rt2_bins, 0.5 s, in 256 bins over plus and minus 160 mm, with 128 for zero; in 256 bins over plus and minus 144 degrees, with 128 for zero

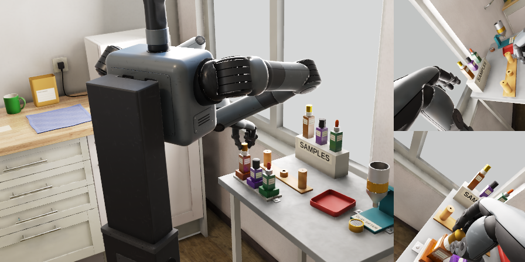R 485 -14 147, 7 1 -100, 89 -46 6, 17, tips 15 28 124, 25 61 125, 6 61 124, -14 43 56. L 683 171 285, 8 -26 -96, -27 92 -27, 96, tips 17 13 122, 29 -106 123, 6 -107 125, -18 -107 121. Camera -948 -857 898, 74 55 -38, 58 -82 -6

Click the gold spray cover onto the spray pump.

0 128 128 132 128 128 128 182 128 117 129 129 138 129 128 137 129 128 128 130 128 128 128 128 128 128 0 128 128 128 128 128 128 128 128 128 128 128 128
